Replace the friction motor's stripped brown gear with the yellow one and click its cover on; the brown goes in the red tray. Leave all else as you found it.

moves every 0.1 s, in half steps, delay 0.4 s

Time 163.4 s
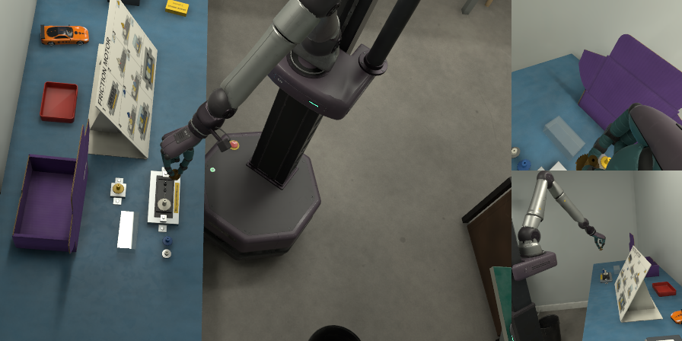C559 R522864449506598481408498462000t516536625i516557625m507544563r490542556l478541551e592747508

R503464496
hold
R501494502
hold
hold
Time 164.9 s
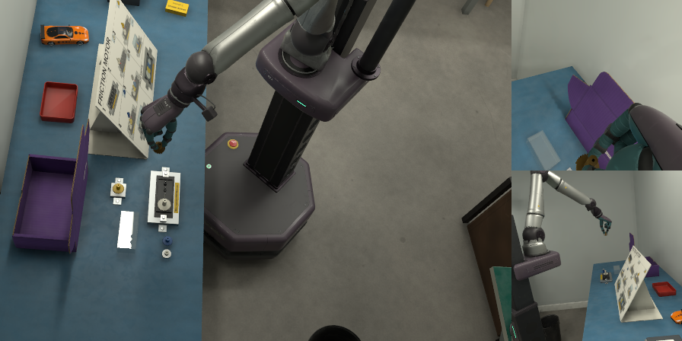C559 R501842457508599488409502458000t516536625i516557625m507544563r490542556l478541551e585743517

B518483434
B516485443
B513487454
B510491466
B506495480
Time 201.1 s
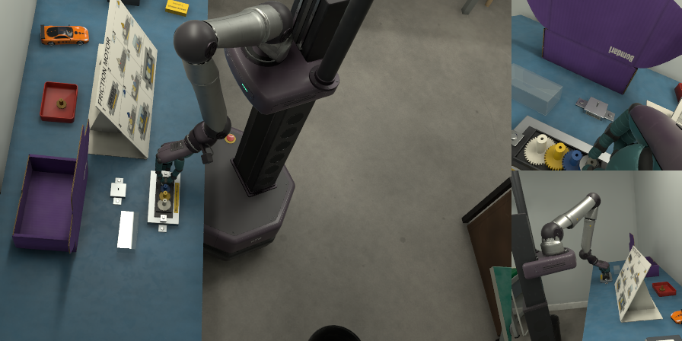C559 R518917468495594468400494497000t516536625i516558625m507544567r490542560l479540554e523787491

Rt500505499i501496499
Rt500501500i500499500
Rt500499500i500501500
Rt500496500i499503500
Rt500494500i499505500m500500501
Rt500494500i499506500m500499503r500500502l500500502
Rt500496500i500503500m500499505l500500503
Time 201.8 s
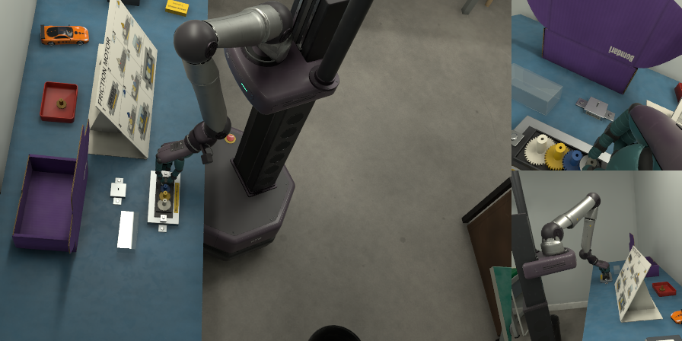C559 R518917468495594468400494497001t516535625i516559626m507544566r490542560l479540554e523787491

Rt500499500m499500505
Rm499500504r499500502
Rl500500502
Rm500500502r500500502
Rr500500502
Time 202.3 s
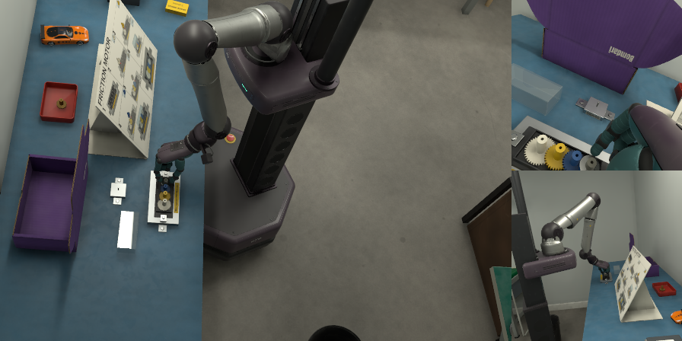C559 R518917468495594468400494497010t515529625i515564626m507543570r490542562l479540556e523787491

R502494504l500499501
R499472503r500499501
R496450495r500499501
R485438474
R473440453r500499501
R468456442
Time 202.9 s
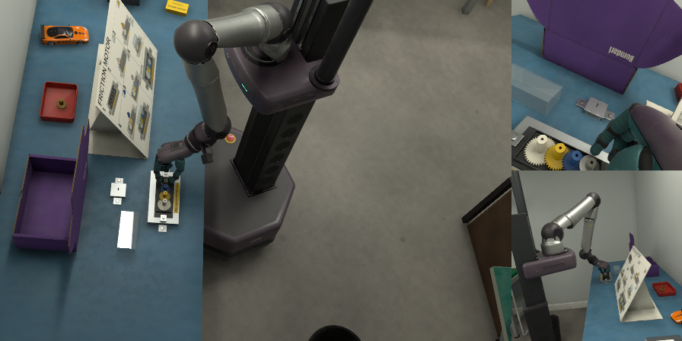C559 R518916468495594468400494497010t516529625i516564626m506544574r490541565l478539559e524786492

R471472448
R481486465
hold
hold
hold
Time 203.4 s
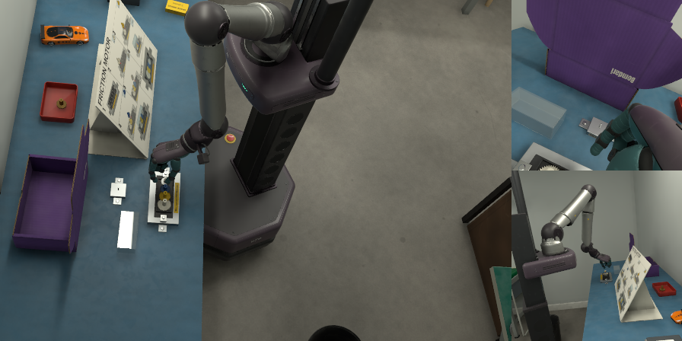C559 R513906460495594468400494497010t516529625i516564626m506544574r490540566l478539559e529775496

hold
Rt499499500i500503501m500500502
Rt499489501i500514502m499501513
Rt499474502i502527502m498517537
Rt500464499i506534499m499540547
Rt501469497i506527497m499555536
Ri506516496m502548516
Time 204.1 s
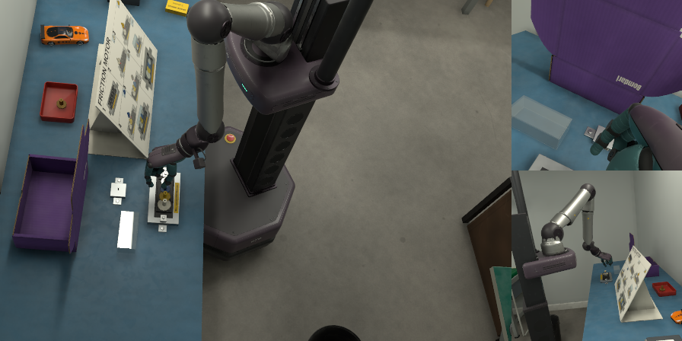C559 R512905457495594468400494497013t515527625i516568627m506543577r490540566l478539559e529774496

Rm502528503
Rt500497499m502512500
hold
Rt500501500i501503499m500500499
R497498495
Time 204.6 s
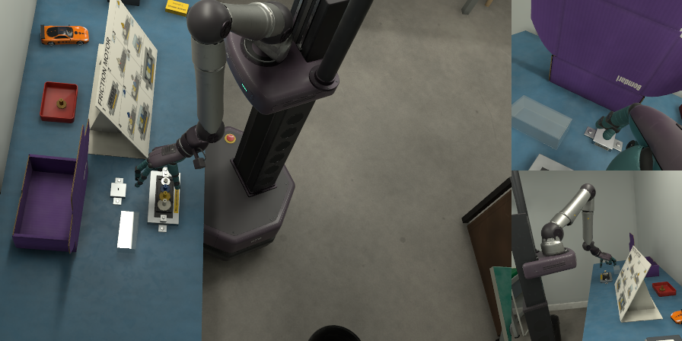C559 R512905457495594468400494497096t515489623i523602625m506602626r490540566l478539559e529774496

R489498481t500503501i501501500
R480498463m500497500
R471498448499502503500t500503501m500498500
R465498437500502504500t500505501i500501500
R461500432500504504500t500509502i500498501m500497501r500500499l501500499
R460498430500502504500t500505500i500497500m500494500r500501500l501500500
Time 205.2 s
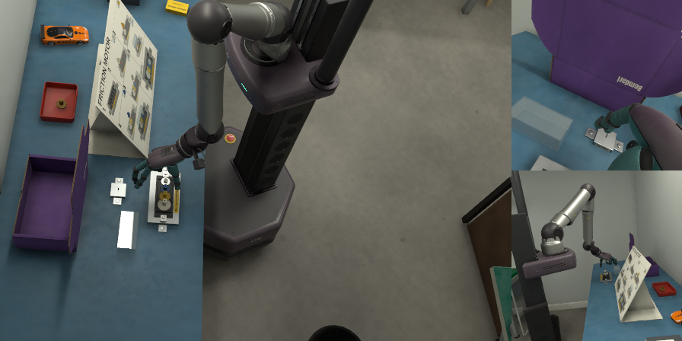C559 R511905455495594468400494497096t515490624i524602626m506605625r490540566l478539559e530774496

R459498429498502505500i500496500
R464502433498502505500t499501499m500496500r500500501l500500501
R466508439498502505500t499502499i500497499m500495500
R473518448500502504500t500504500i500496500m500495500
R477530460501502506500t500505500i500495500m500495500
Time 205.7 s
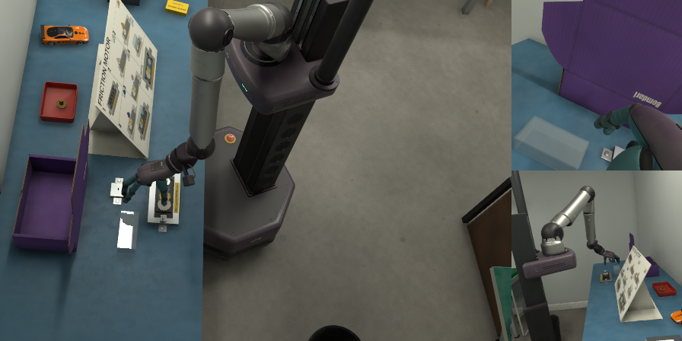C559 R503905442492594468400492499086t516498625i524599626m506599625r490540566l479539559e531778491

R485538474500502504500i500494500m500496500
R493538486500502504500
R497530495t500504500i500499500m500497500r500500499l500500499
R500516500t500501500i500499500m500499500l501500500
hold
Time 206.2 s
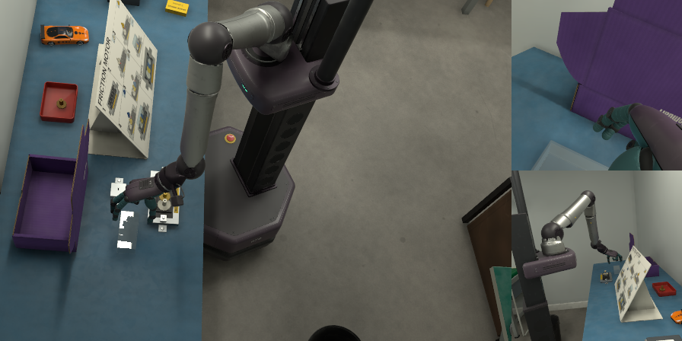C559 R496909430489594468401488500076t515502624i524594625m506592625r490540566l479539560e531786485

R502500504498500501500
Rt500499500
hold
R501498502
R499502503
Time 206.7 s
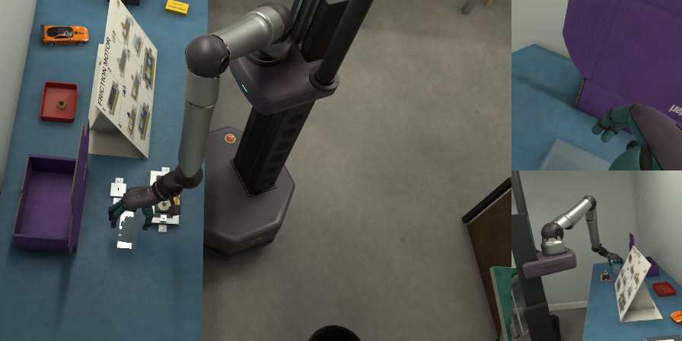C559 R496914428487594468401487501070t515505624i524590625m506589625r490540566l479539560e531789483

R498514501
R496526502500498500500i500499500
R496536502
R497540504t500502500m500499500
R500540504t500501500
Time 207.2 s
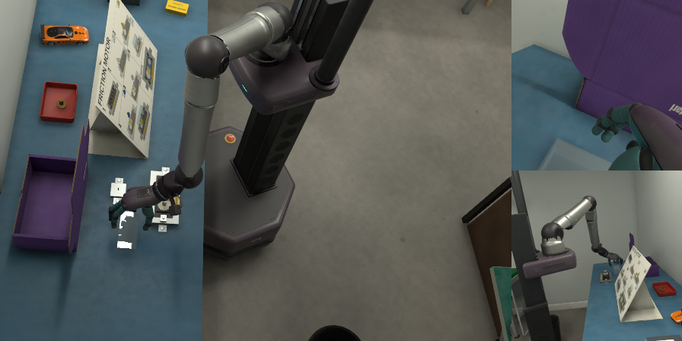C559 R496915428487594467401487501070t515504624i524590625m506589625r490540566l479539560e531790483

R502536504
R501524502
R501512502
hold
Rt500507500i500492500m500493500
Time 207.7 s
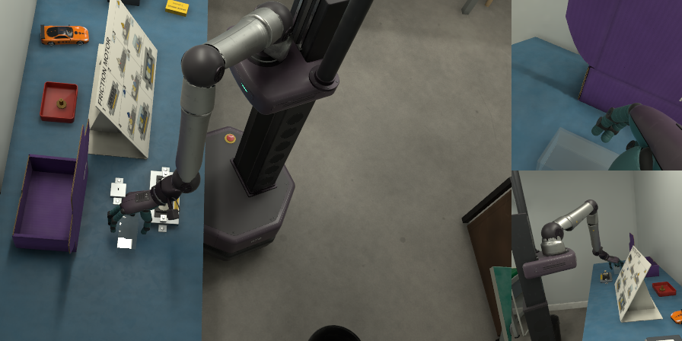C559 R495922428487594467401487500068t515505624i524589625m506589625r490540566l479539560e529797481

Rt500512500i500487500m500488500
Ri500488500m500488500
Rt500511500i500488500m500488500
Rt500505500i500498500m500498500
Rt501519497i499492499m500493498r500500498l500500498
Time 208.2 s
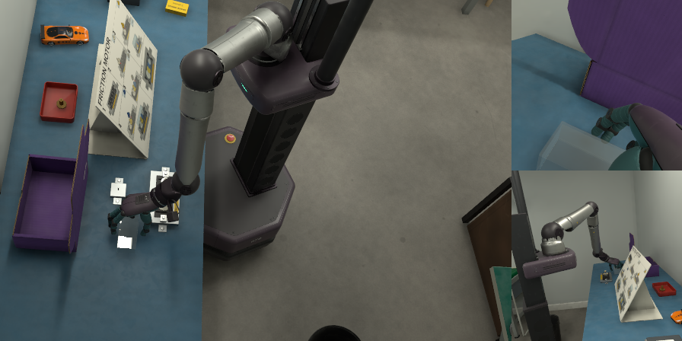C559 R495924428487594467401486500057t515511625i524582625m506583625r490540566l479539560e529799480

Rt503532492i498487497m500488495r500500497
Rt503535491i498484497m499485495l500500497
Rt503536490i498481496m499482495r500500497l501500497
Rt503535490i498480496r500500497
Rm500482495l501501498
Rr500500497l500500498
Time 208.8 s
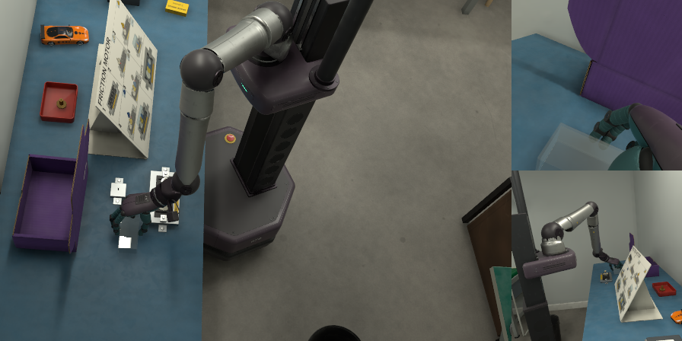C559 R495924428487594467401487500047t515515624i524578625m507578625r490540564l479539558e529799480

hold
Rr500501497l500500498
hold
R501482502
R501460502t502535490r499501498l500501499
R503432505
R505412511
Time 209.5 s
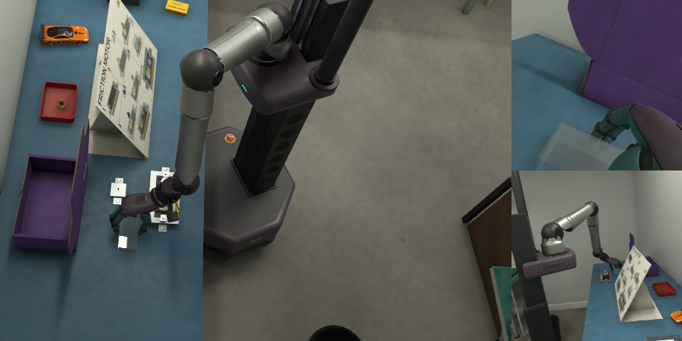C559 R495924428487594467401487500047t515516625i523578625m506577625r490540558l479540553e529799480

R517408527i499481496r500502499l500501499
R535420550500498500500
R555444574499498498500
R567466590501498497500
R574482600501498497500
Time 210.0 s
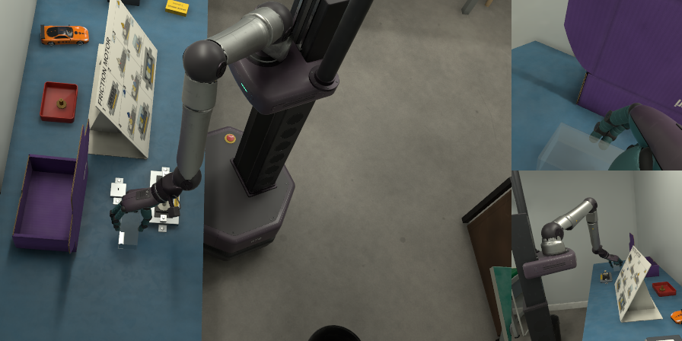C559 R496913429487594467401486500047t515516625i523578625m506577625r490541556l478541552e531787485

R576490603501498497500
R572500596499498498500
R562508583499498498500
R545526563
R527542538
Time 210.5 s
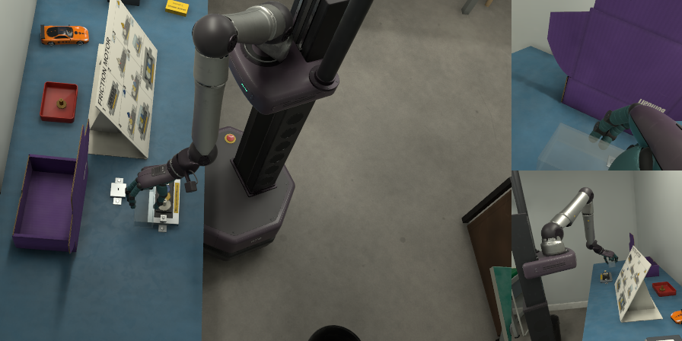C559 R507904445489594467401487499047t515516625i524578625m507578625r490543556l478541551e534776491

R514552520
R506554508
R502542504t504535490
R502526504
hold
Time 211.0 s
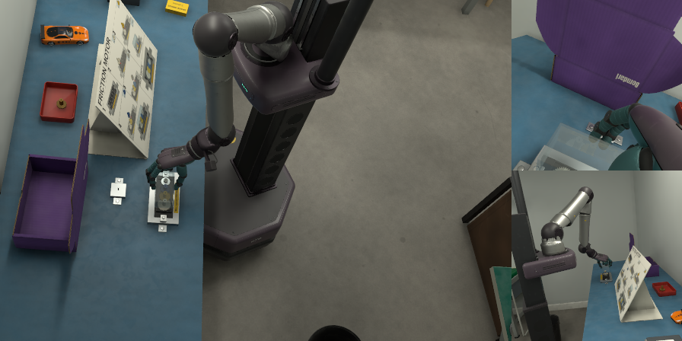C559 R518909459490594467401488498047t514516625i524578625m507578625r490543556l478541551e532781488

hold
hold
hold
hold
R502500504
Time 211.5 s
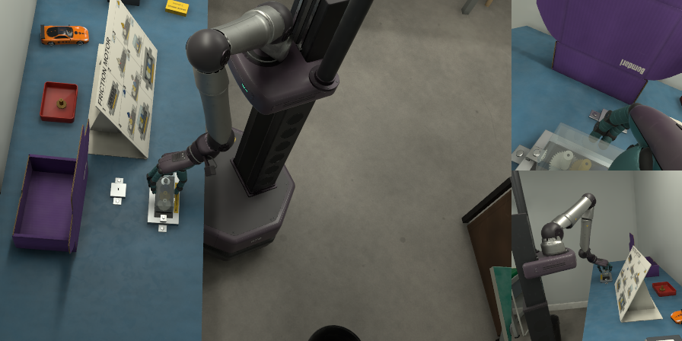C559 R518915459490594467401488498047t515516625i524578625m507577625r490543556l478541551e531786485

R502500504500502500500
R502502504
R503506501
R501510502
R501512502
R501512502
R501512502
R502512504
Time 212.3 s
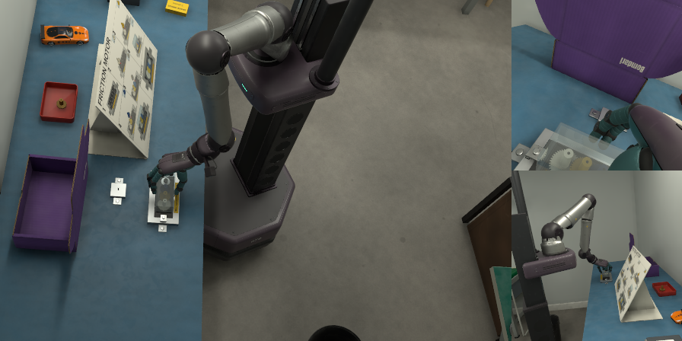C559 R518917459490594467401488499047t515516625i524578625m507577625r490543556l478541551e531788485

R502514504
R502516504
R501520502e489522496
R501524502
R501528502
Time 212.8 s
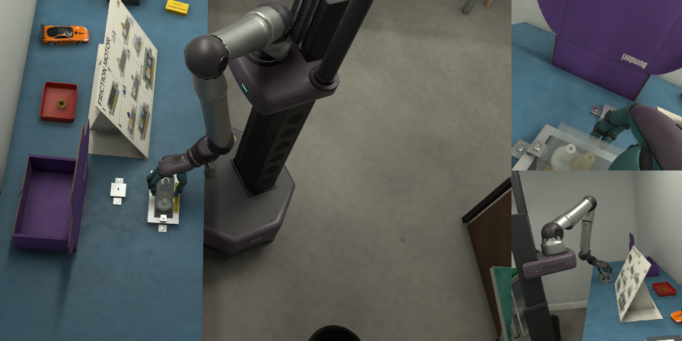C559 R518919459489594467401488499047t515516625i524578625m507577625r490543556l478541551e530790483

R501530502
R500500500500500500500
R500498500502500499500
hold
hold
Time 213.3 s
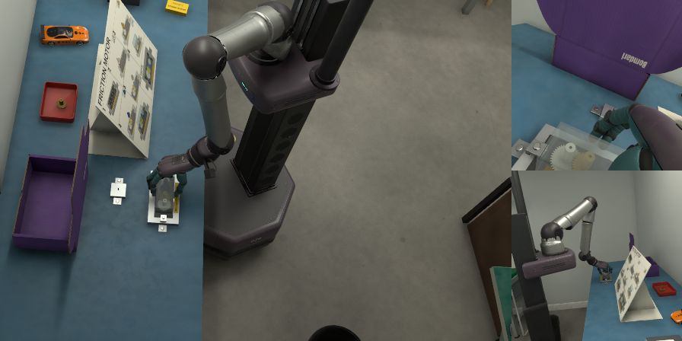C559 R518920459489593466401488499047t516515624i525577625m507577625r490543556l478541551e529792484

R501502502
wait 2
R503500501
R503496501
R503494501
R501494502499500498500
hold
R501496502500500500500
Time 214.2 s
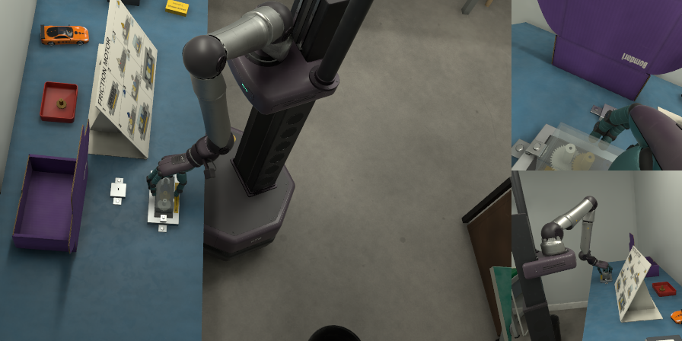C559 R518919459489594467401488498047t515515624i524577625m507577625r490543556l478541551e529791484

hold
hold
hold
R501498502
hold
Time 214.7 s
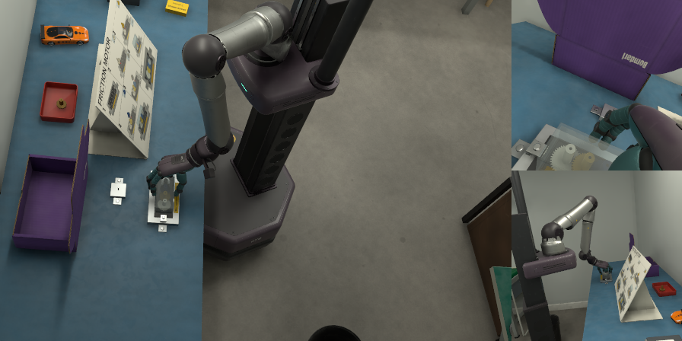C559 R518919459490594467401489499047t515515624i524577625m507577625r490543556l478541551e529790484

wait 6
Rt503529493i498485497m499486496
Rt501511499i499494500m500494499
R502496504t500499500i500501500m500501500
Rt500497500i501503500m500503500
Rt500496500i500505500m500505500
Rt500487499i500514500m500514500r500499502l501498502
Rt500490500i500512500m500511500r500498506l501498505
Rt500494500i500506500m500506500r500499505l500499504
R501498502r500499503l500499503
Rt500501500i500498500r500498504l500500502
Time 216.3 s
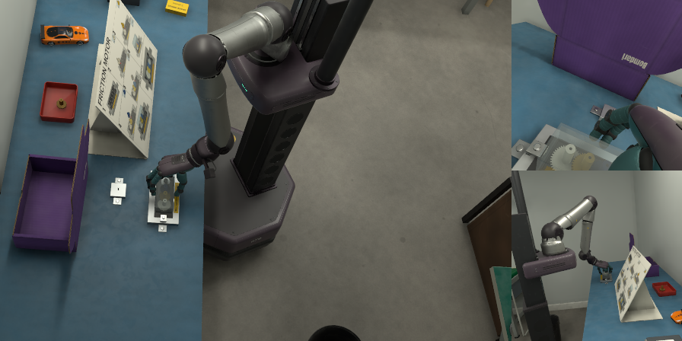C559 R518919459490594467401489498055t515511624i524582625m506581625r490543556l478541551e529790484

hold
Rl500500502
Rt500501500r500500502
Rl500500502
R502496504t500499500i500501500m500501500r500501501
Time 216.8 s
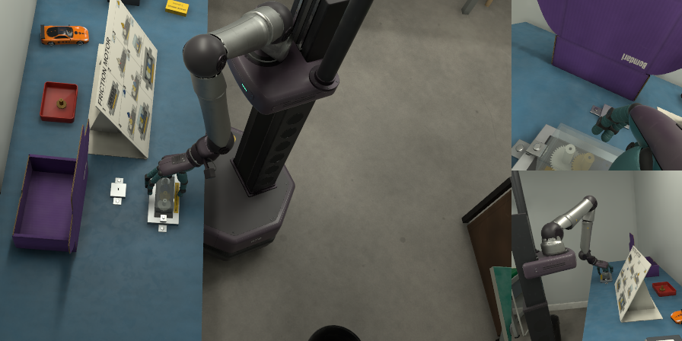C559 R518919459490594467401489498072t515503624i524590625m506590625r490540563l478539556e529790484

R502476504r500501501
R501450502t500496500i500504500m500504500l501500501
R503420496
R506402490t500496500i500504500m500505500
R509402482t500496500i500504500m500504500
R513414476t500495500i500504500m500504500
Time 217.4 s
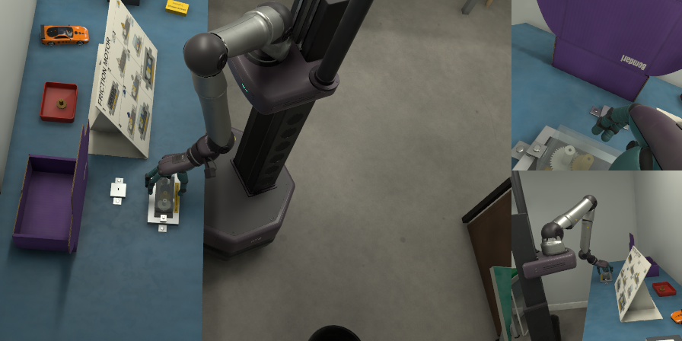C559 R518916459490594467401488499074t515502624i524591625m506591625r490540566l478539559e530787486

R514424469t500495500i500505500m500504500
R517430465t501496500i500504500m500505500
R518432463t501496500i500504500m500505500
R519436465t500496500i500504500m500505500
R515446471
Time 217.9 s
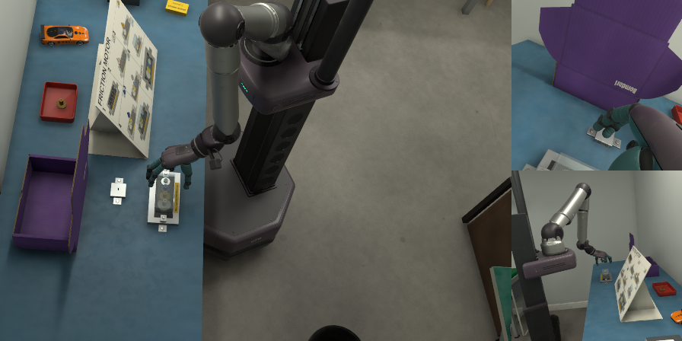C559 R520897455490594467401488499088t514495624i524598625m506598625r490540566l479539559e538769494

R511458477
R507472486
hold
hold
hold
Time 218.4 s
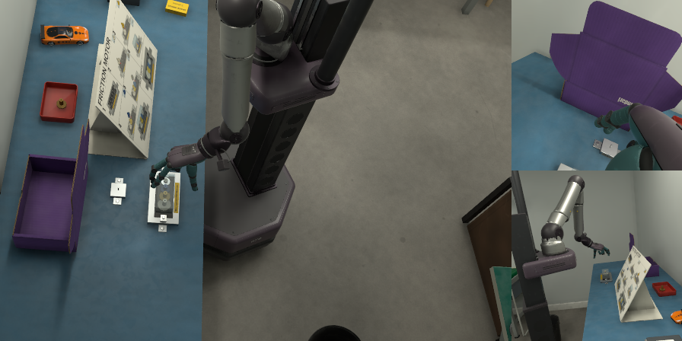C559 R523885448490594467401488499096t515490623i524602626m507604626r490540566l479539559e545760500

hold
hold
hold
hold
hold
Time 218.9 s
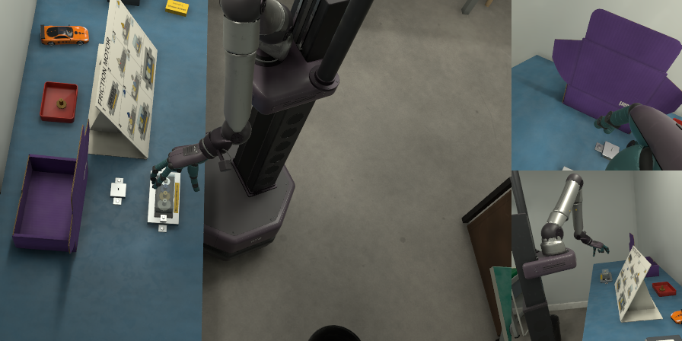C559 R523884447490594467401489498096t515490623i524602626m507604626r490540566l479539559e546759501

hold
hold
hold
hold
hold
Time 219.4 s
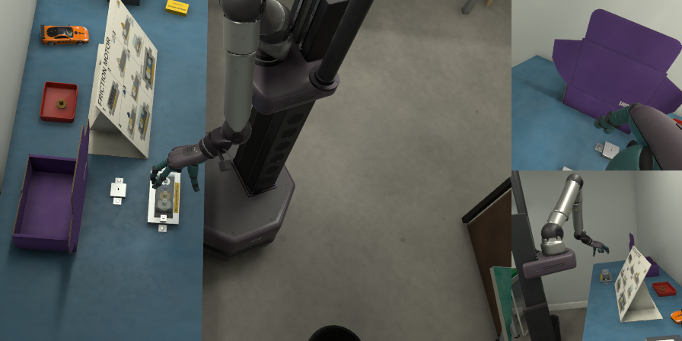C559 R523884447490594467401489498096t515490623i524602626m507604626r490540566l479539559e546759501

done
